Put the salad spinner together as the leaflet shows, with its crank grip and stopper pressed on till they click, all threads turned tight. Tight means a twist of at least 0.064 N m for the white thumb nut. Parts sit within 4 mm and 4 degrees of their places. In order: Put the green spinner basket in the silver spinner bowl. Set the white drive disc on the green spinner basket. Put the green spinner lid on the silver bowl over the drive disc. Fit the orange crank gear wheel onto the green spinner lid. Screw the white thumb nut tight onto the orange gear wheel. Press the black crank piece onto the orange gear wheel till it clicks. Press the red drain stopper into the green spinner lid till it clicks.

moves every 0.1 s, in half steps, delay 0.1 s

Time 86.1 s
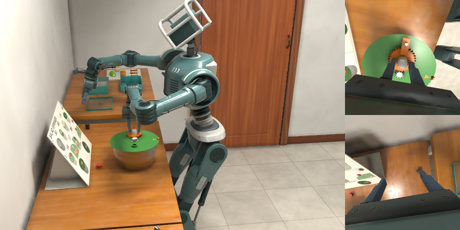C523 R376695773465594494483500599090e437654838 L452711708500600500599500514035e472656636

L499500501500394500500
L500502500499394501500
L500500500499394501500
L500500500499392501500
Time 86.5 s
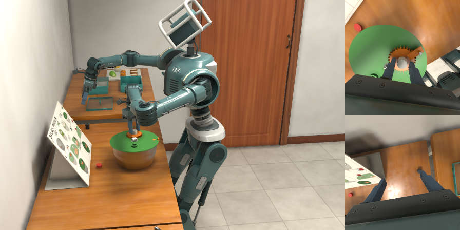C523 R376695773465594494483500599090e437654838 L452711708500600500568500573035e473658636

L500500500500392500500
L500500500500394500500
L500500500499394501500
L500500500497394500500e499504501
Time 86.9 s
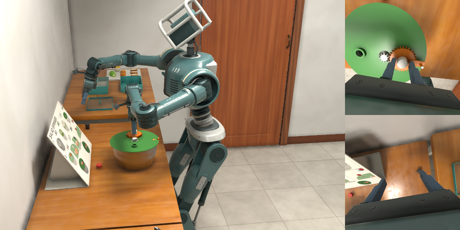C523 R376695773466594494483500599090e437654838 L452711708500600500487500599035e473660636

L500500500500396500500
L500500500500408500500
L500500500500426500500
L500500500500456500500
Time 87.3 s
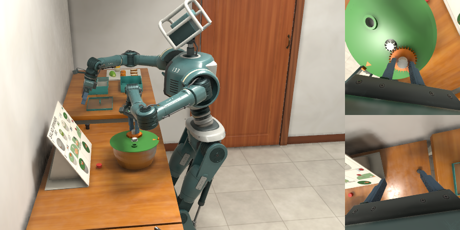C523 R376695773466594494483500599090e437654838 L452711708500600500426500568035e473662636

hold
L500500500
L500500500499502501488
hold
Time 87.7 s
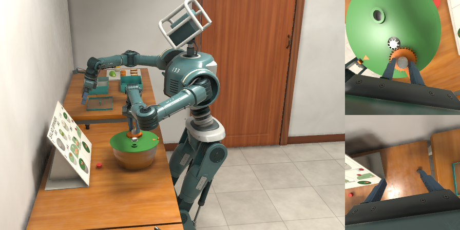C523 R376695773465594494483500599090e437654838 L452711708500600500418500557035e474663636

L500500500500500500500
hold
L500500500500504500500
L500500500500528500500
L500500500500554500500
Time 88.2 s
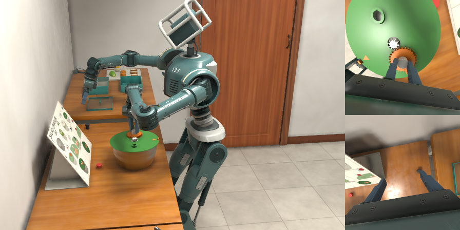C523 R376695773465594494483500599090e437654838 L452711708500600500419500558026e473663636

L500502500501578499500
L500502500501594499500
L500502500500600500500
L499502501500602500500
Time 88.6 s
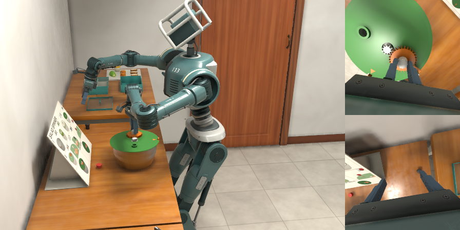C523 R376695773465594494483500599090e437654838 L452711708500600500459500591026e473661636

L499502501501602499500
L500504500501602499500
L500504500501602499500e499486499
L500504500501602499500
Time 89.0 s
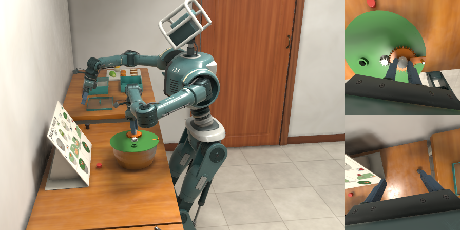C523 R376695773465594494483500599090e437654838 L452711708500600500522500597026e473659636

L500504500501594499500
L500504500501582499500
L501504501501568499500
L501504501500558500500
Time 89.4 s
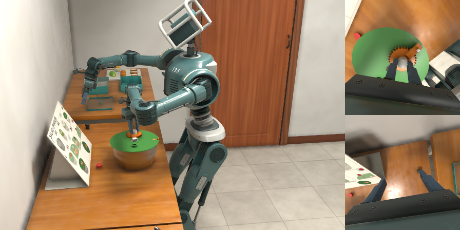C523 R376695773465594494483500599090e437654838 L452711708500600500584500554026e472657636

L501504501500546500500
L501504501501536499500
L501504501501520499500
hold
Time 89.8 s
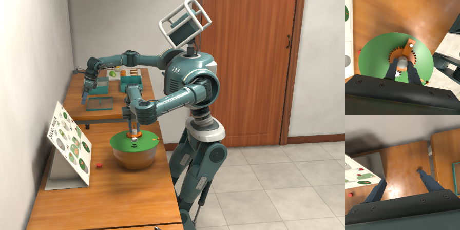C523 R376695773465594494483500599090e437654838 L452711708500600500597500522026e472656636

L500504500500502500500
hold
hold
L501502501500500500516
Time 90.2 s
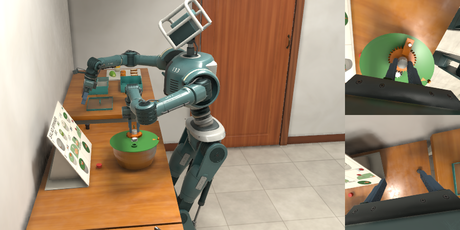C523 R376695773465594494483500599090e437654838 L452711708500600500598500519026e472656636

L501500501
hold
hold
hold
